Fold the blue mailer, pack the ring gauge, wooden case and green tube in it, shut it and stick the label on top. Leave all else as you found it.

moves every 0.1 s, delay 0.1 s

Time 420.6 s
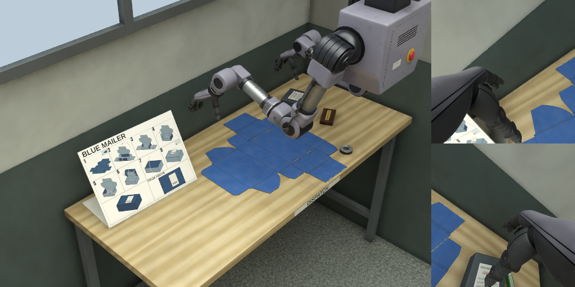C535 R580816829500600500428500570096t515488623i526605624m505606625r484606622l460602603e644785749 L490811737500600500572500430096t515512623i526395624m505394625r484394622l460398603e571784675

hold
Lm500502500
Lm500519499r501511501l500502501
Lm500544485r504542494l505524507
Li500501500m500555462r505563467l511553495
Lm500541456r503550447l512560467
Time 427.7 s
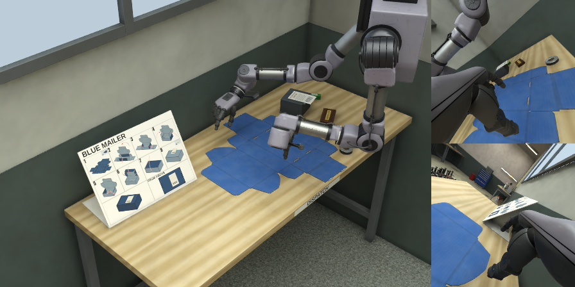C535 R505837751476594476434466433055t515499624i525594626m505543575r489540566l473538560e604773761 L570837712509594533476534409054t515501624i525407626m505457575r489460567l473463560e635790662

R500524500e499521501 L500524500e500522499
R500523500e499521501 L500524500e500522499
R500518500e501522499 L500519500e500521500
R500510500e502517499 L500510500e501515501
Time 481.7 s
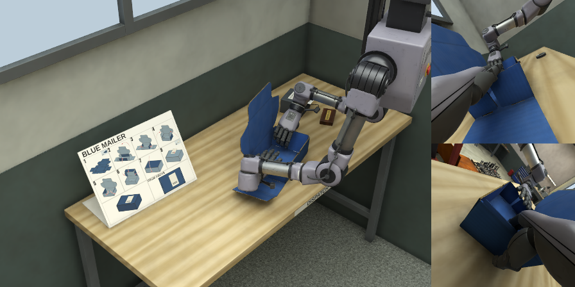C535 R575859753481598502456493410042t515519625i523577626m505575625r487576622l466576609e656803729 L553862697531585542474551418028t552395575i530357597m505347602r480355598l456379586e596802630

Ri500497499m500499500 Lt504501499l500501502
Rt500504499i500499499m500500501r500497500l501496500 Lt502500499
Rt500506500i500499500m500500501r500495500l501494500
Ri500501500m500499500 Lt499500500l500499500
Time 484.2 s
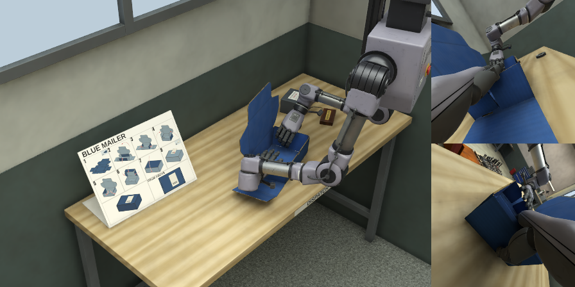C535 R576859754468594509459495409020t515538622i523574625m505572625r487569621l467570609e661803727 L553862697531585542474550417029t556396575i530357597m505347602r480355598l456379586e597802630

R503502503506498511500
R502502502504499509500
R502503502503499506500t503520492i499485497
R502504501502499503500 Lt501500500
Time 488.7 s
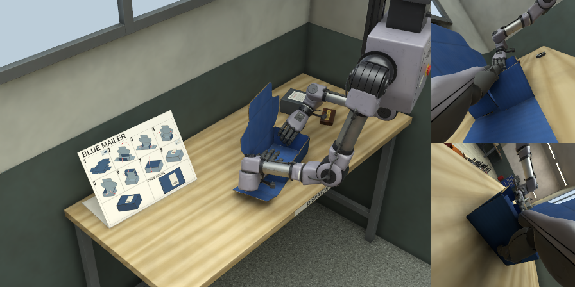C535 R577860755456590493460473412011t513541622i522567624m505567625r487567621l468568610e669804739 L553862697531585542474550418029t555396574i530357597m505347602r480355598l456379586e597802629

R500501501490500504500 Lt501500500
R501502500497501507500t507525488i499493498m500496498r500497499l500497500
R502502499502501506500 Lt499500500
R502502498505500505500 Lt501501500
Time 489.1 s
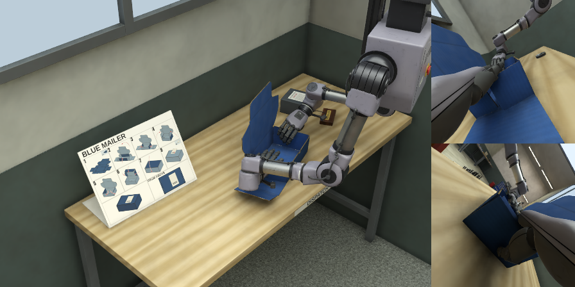C535 R576859756452587488460466415013t513538623i522566623m505566624r487567621l467569610e671803741 L553862697530585542474550418029t556396574i530357597m505347602r480355598l456378585e597802629

R502502496509499504500 Lt500500501
R501502495513499502500
R501503494515498501500l501496499
R500503495515498500500
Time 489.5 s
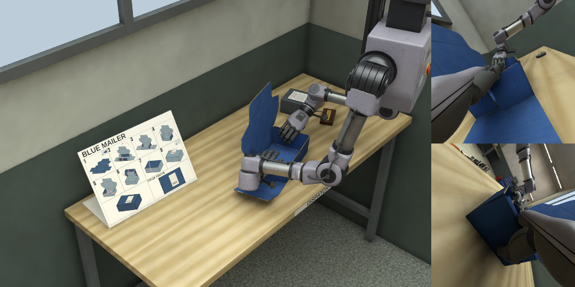C535 R576859756451587503461481410010t515541622i522566623m505566624r488566621l468567610e671804732 L553862697531585542474550418029t556396575i530357597m505347602r480355598l456378586e597802630

R500503495512499499500t504522490i499492499m500496499r500497500l500499500
R501504495509499499500 Lt500499499
R501507495i499491498m500496499
R501511495t502521490i499490497m500495499r500498500l500499500
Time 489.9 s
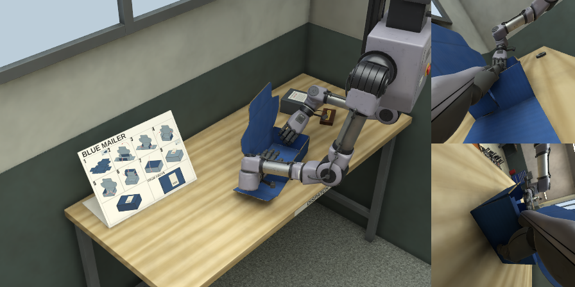C535 R576859756453587514463495407007t516543622i522566624m505565624r488564621l468565609e669804727 L553862698531585542474550418029t556396574i530357597m505347602r480355598l456378586e597802630

R501514495t502522490l500498500 Lt499500500
R501516495503501501500r500498500 Lt500501501
R501517495 Lt500500501l501500500
Rr500498499l500501500
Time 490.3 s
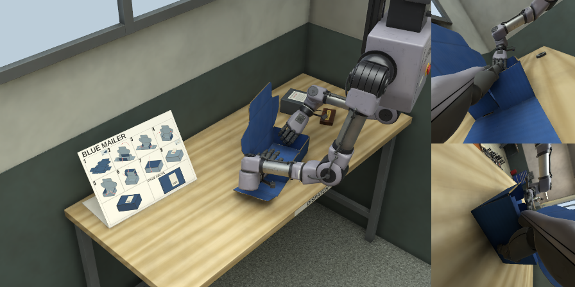C535 R576860756453587514462495407005t515544622i522564624m505564624r488563621l468564609e669804727 L553862698531585542474550418029t555396574i530357597m505347602r480355598l456378586e597801630

hold
Lt501500500l501500501
Rr500498500 Lt499500500l501501501
Lt500500499l501500501
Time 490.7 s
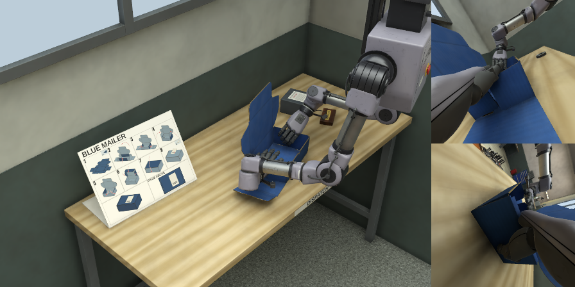C535 R577860756454588514462495408005t515544622i522564624m505564624r488563621l468565609e669804727 L553862698531585543474550418030t557397574i530357597m505347602r480355598l456378585e597802630

R501516495
R501515495 L500503497t499499500
R501513495r500499500 L500505497t498499501
R500512495 L502505499
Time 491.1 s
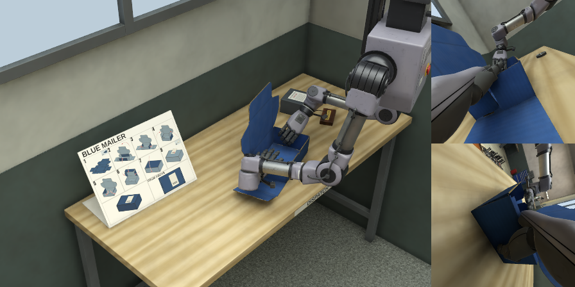C535 R577860756454588514462495408005t515544622i522564624m505564624r488563621l468565609e669804727 L553862698530585543474551418029t556396574i530357597m505347602r480355598l455376583e597802630

R500511495 L504503501t501500500l501503503
L503493500t499500500l501503503
L501480495
L495466486498500500500t497499500
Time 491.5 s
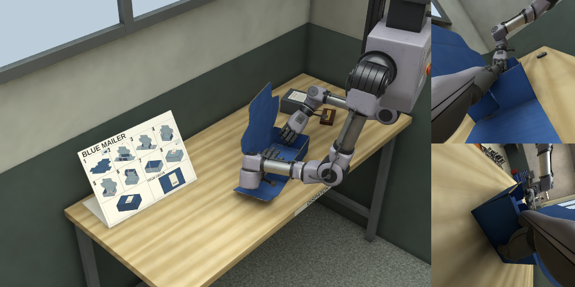C535 R577860756454588514462495408005t515544622i522564624m505564624r488563621l468565609e669804726 L554858699530585542474550418029t556396574i530357597m505347602r480355598l456379586e599802629

L490459477498500502500t498499500l500499499
L487459470497501504500t498499500
L486461464496501506500t502501500
L484464461496501507500
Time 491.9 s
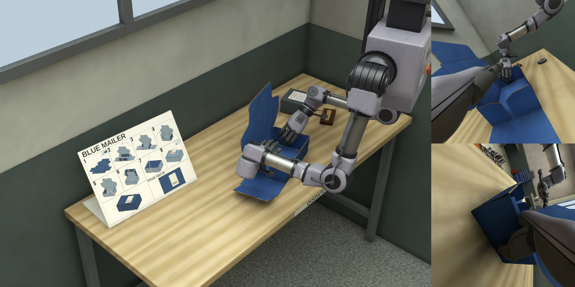C535 R577860756454588514462495408005t515544622i522564624m505564624r488563621l468565609e669804726 L548841687525589538470544415028t554395574i530357597m505347602r480355598l456378585e597800614

L484468462497501506500
L486473467497502506500
L490481475498501504500
L495490486499501502500
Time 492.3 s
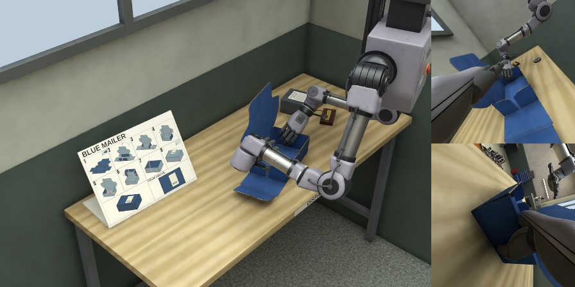C535 R577860756454588514462495408005t515544622i522564624m505564624r488563621l468565609e669804727 L542830674518592534465538414029t556396574i530357597m505347602r480355598l456378585e591792598

hold
hold
hold
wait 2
L499500496
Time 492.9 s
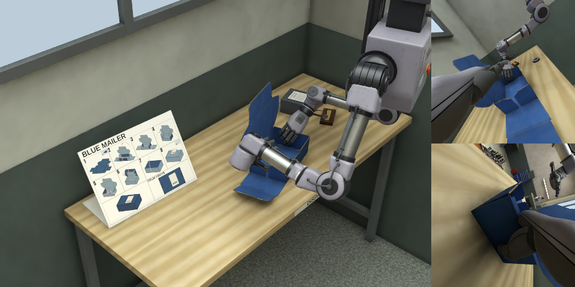C535 R577860756454588514462495408005t515544622i522564624m505563624r488563621l468565609e669804726 L541829673517592534465538415029t556396574i530357597m505347602r480355598l456378585e591791596

L499500495
hold
hold
hold
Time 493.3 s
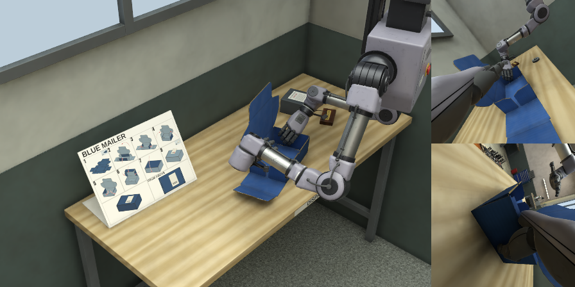C535 R577860756454588515462495408004t515544622i522564624m505563624r488563621l468565609e669804726 L541829673517592534465538415029t556396574i530357597m505347602r480355598l456378585e591791596

Lt501500500i500501501
Lt516514508i499507508m500504504r500501501
Lt522541526i498520518m500517514r501509509l501502503
Lt505571543i497528522m500529518r502515514l501506508
Lt465588543i497527518m500536517r503532520l503513513
Lt445576525r502524514l503515513
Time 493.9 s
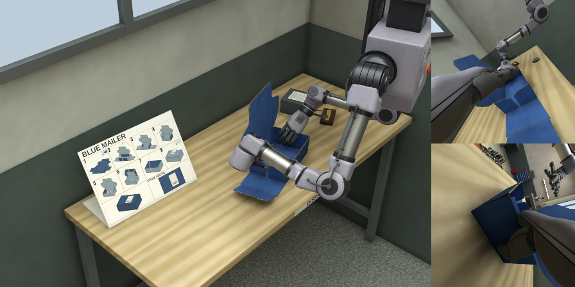C535 R577860756454588515462495408004t515544622i522564624m505563624r488563621l468565609e669804726 L541829673517592534465538415058t574448608i528380617m505370618r481367609l457382590e591791596

Lt455547507i499510505m500517505r502517508l502510508
Lt474523497r501509503
Lt487509497l501503502
L497502493498500501500t493498500i500503501m500505500r501506501l501506503
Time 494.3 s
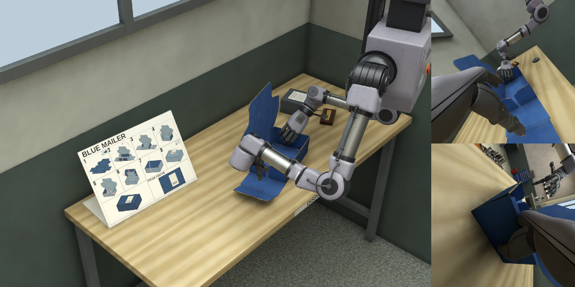C535 R577860756454588515462495408004t515544622i522564624m505563624r488563621l468565609e669804726 L541829673517592534465538415096t520510624i526395625m505392626r484391621l459394601e591791596

L491506483493501504500t497492501i500505501m500507500r501507500l502507504
L487509475488502506500t499489501i499507500m500510499r501510500l502508504
L486511473487502506500t500488500i499508499m500510499r501511500l502508504
L486512474489502506500t500489500i499506499m500511500r501511500l502509504
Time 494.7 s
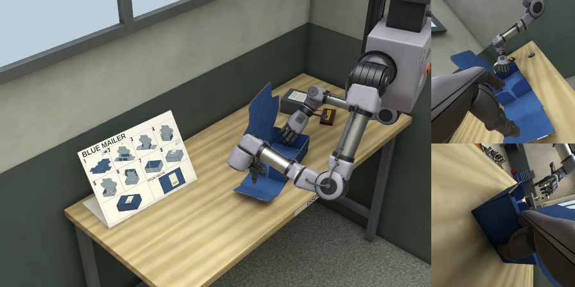C535 R577860756454588515462495408004t515544622i522564624m505563624r488563621l468565609e669804726 L537832665512597523461526412083t515501625i525404627m505402625r485402621l461403606e589790595

L487513476490502506500t500489500i499506499m500511500r501510500l502509503
L489514478490502505500t500489500i499508500m500511500r501510500l502510502
L490515480491502504500t500489500i499510500m500511500r501510500l502510501
L491515482493501504500t500496500i499511500m500511500r501511500
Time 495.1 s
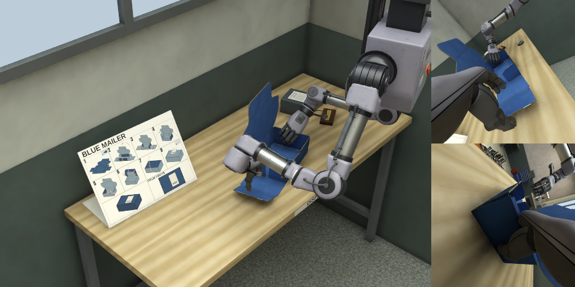C535 R577860756454588515462496408004t515544622i522564624m505563624r488563621l468565609e669804726 L531838656504600508457509410058t515487624i524413625m505415625r486415621l464416609e587790596

L492516484495501503500t500498500i499510500m500505500r500505500l501504500
L494518486496501502500t500498500i500505500m500504500r500504500l501504500
L495521488496500502500t500499500i500501500m500501500r500502500
L496523489t500491499i500504500m500504500
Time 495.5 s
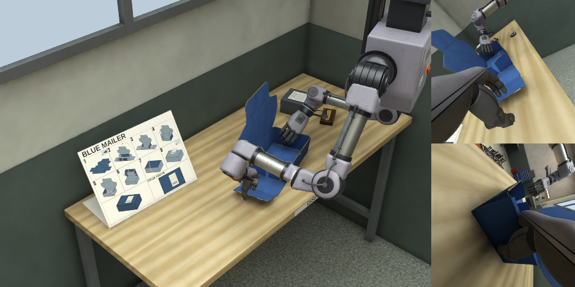C535 R577860756454588515462496408004t515544622i522564624m505563624r488563621l468565609e669804726 L528844650501600502455502410045t515484625i523423625m505423625r486422621l465421610e587791598

L497525491498500501500t500499500i500501500m500501500
L497524491498500501500
L498518493i500499500m500499500
L499512495499500501500
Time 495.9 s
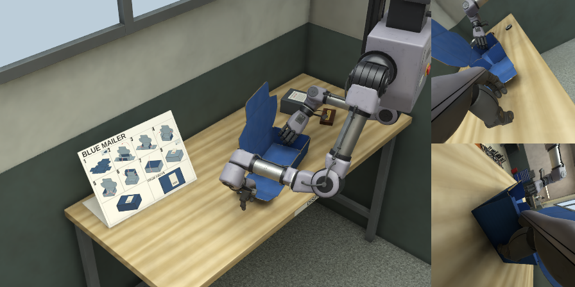C535 R577860756454588515462496408004t515544622i522564624m505563624r488563621l468565609e669804726 L526855647499600499456499410040t515480624i523425625m505425625r487424621l466423610e588793602

hold
L500501497
hold
hold
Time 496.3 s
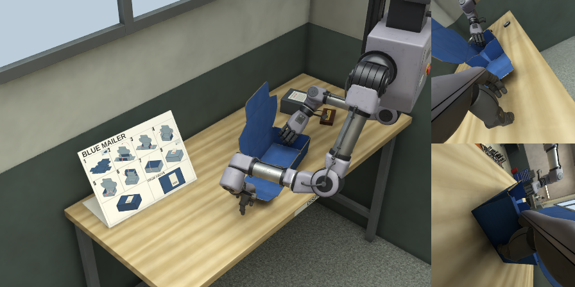C535 R577860756454588515462496408004t515544622i522564624m505563624r488563621l468565609e669804726 L526858647498600499456498410042t515482625i523425625m505425625r487424621l466423610e588793603

L502507501
L505513505
L506510509
L505500508502500499500
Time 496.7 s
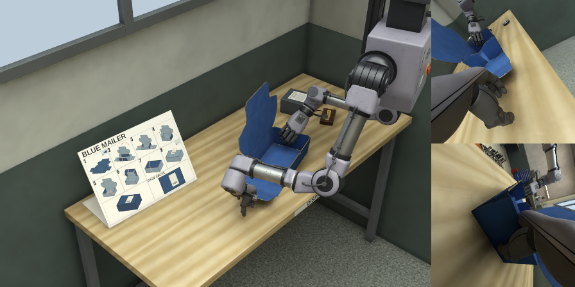C535 R577860756454588515462496408004t515544622i522564624m505563624r488563621l468565609e669804726 L527861649499600499456498410042t515482625i523425625m505425625r487424621l466423610e589795606

L505492508509500496500
L506487509514500493500m500497501
L506487509515500493500m500495501
L505489507513500494500m500495501
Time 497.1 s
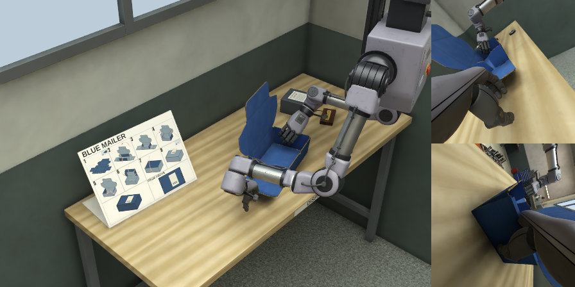C535 R577860756454588515462496408004t515544622i522564624m505563624r488563621l468565609e669804726 L530857654507599515456517412041t515482625i523425625m505427625r487424621l466423610e587793604

L504491506512500494500m500496501
L504492506511500494500
L504493507511500495500m500497500
L504493507511500495500
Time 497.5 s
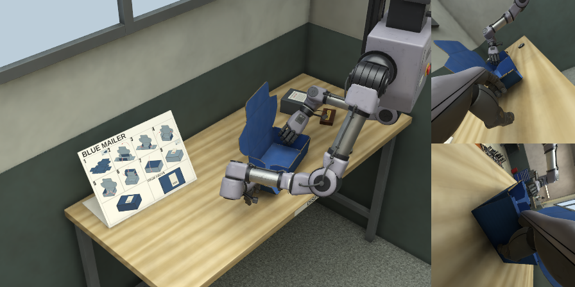C535 R577860756454588515462496408004t515544622i522564624m505563624r488563621l468565609e669804726 L533853659515594532459535416042t515482625i523425625m505424626r487424621l466423610e585792602

L505493508512500494500
L507492511511500494500m500499500
L511486520511500495500
L514482527511500495500
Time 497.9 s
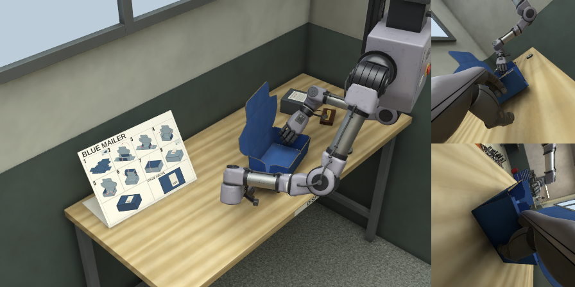C535 R577860756454588515462496408004t515544622i522564624m505563624r488563621l468565609e669804726 L536849666523585547462552424043t515482625i523425625m505423625r487424621l466423610e584792603

L515484528511500495500m500500499
L514489525510500495500m500499500
L514493526511500495500m500500501
L515497527512500494500
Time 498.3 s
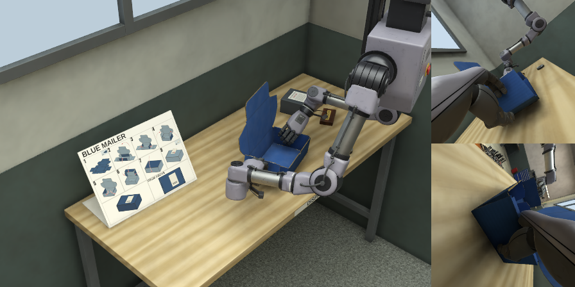C535 R577860756454588515462496408004t515544622i522564624m505563624r488563621l468565609e669804726 L543843679529574560467567434042t515482625i523425625m505423625r487424621l466423610e588795608

L515501528510500495500m500501500
L515503528507500497500
L514503525502500499500
L512503521497500501500
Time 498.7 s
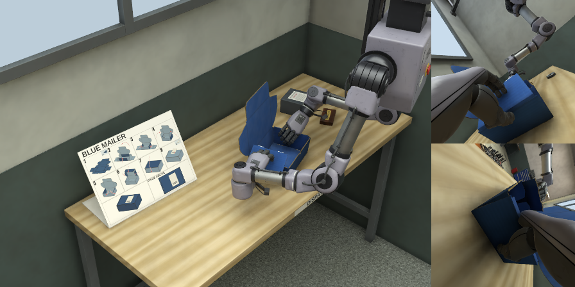C535 R577860756454588515462496408004t515544622i522564624m505563624r488563621l468565609e669804726 L549843690533565568471576441043t515482625i523424625m505424625r487424621l466423610e590798614

L511502519492500504500m500501500
L510502516487500506500
L508501512484500507500m500502500
L506502508484500507500
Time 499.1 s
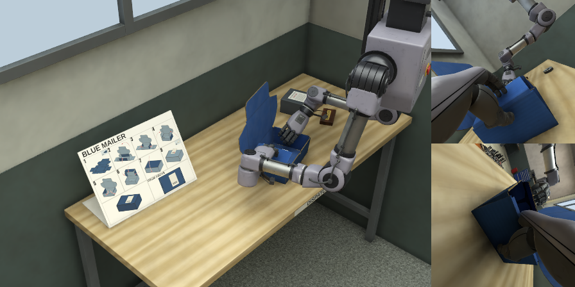C535 R577860756454588515462496408004t515544622i522564624m505563624r488563621l468565609e669804726 L554844699527578556465562430043t515482625i523424625m505423625r487424621l466423610e599801622

L504504506484500508500m500503500
L503505505484500508500
L501507504485500508500m500503500
L498510504486500509500
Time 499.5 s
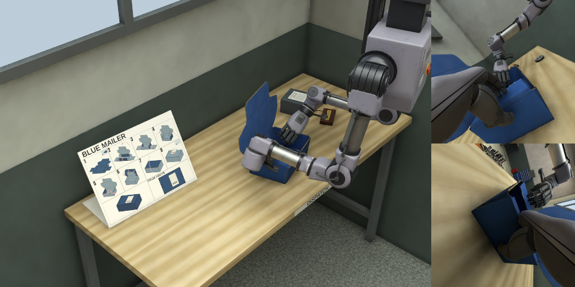C535 R577860756454588515462496408004t515544622i522564624m505563624r488563621l468565609e669804726 L555846701518590539460543419042t515482625i523424625m505425625r487424621l466423610e604803628

L495514503487500510500
L493517502487499512500m500501500
L491519501487499513500
L490519500489499513500
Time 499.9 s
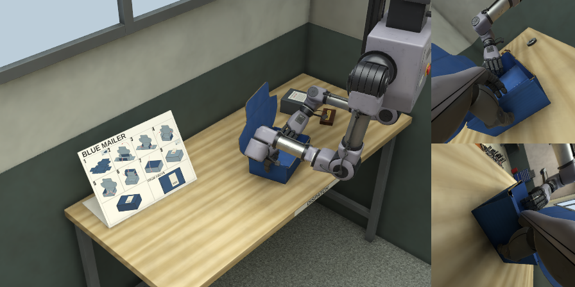C535 R577860756454588515462496408004t515544622i522564624m505563624r488563621l468565609e669804726 L552853703501598520455518413042t515482625i523424625m505425625r487424621l466423610e611803643

L489518500493503512500
L491515499497506509500i500501500m500501500
L494509498499505506500m500501500
Lm500501500
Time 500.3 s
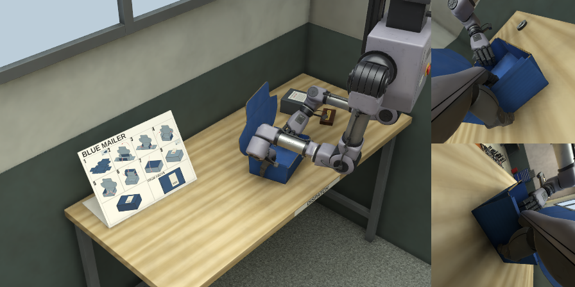C535 R577860756454588515462496408004t515544622i522564624m505563624r488563621l468565609e669804726 L548859704489598515449507414043t515482625i523423626m505425625r487424621l466423610e611803647

Li500503500
hold
Lt500498500i500501500m500501500r500501500l500501500
Lt500495500r500505500l501504500
Lt500495500
Lt500495500i500501500r500505500l501504500
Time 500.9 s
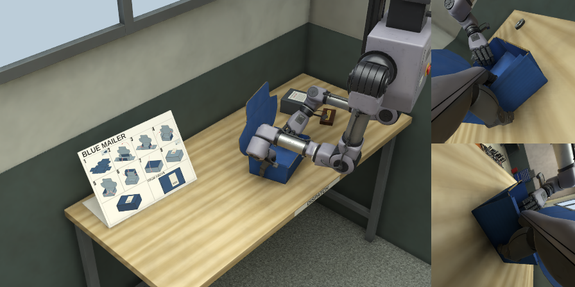C535 R577860756454588515462496408004t515544622i522564624m505563624r488563621l468565609e669804726 L548859704488598515448507415040t515478625i523422626m505424625r487428622l466427610e611803648

Lt500496500m500501500r500500501l501504500
Lt500496500r500499500l501504500
Lt500496500l501505500
Lt500496500l501505500
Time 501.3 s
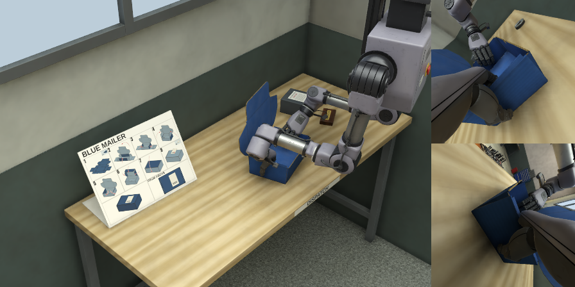C535 R577860756454588515462496408004t515544622i522564624m505563624r488563621l468565609e669804726 L548859704488598515448507415036t515474625i523422626m505424625r487427622l467431610e611803648

Lt500496500m500501500l501505500
Lt500499500l499497500
Lt501489497i499507499m500504499r500502500l499494500
Lt502478492i499513497m500507498r500503499
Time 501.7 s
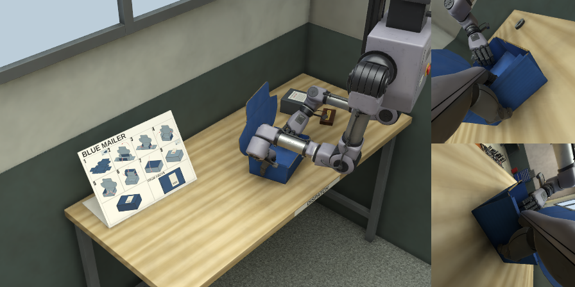C535 R577860756454588515462496408004t515544622i522564624m505563624r488563621l468565609e669804726 L548859704488598515448506415034t515472625i523422626m505424625r487427622l468433610e611803648

Lt503472489i499517497m500509498r500504499
Lr500504499
Li499515497m500508498l500502500
Lm500508498r500503500
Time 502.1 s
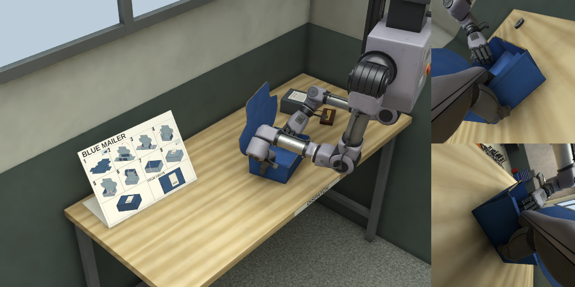C535 R577860756454587515462496408004t515544622i522564624m505563624r488563621l468565609e669804726 L547859703487598514448506415025t515467623i523427625m505428625r487430621l467429610e611803648

Lr500503500
Lm500507498
L501499499501500500500t504476491r500504499
L501500498504501506500
